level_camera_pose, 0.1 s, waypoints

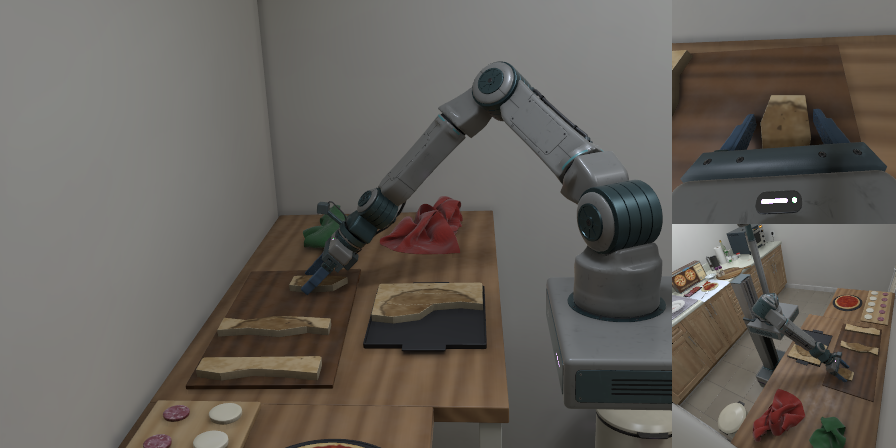R -107 681 1713, -71 70 5, 7 0 100, 83. Base. Camera 707, -2 31 95, 100 7 0
R473670678429570505507500600083 B500500500

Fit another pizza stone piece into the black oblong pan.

R473670678430571505506500600057
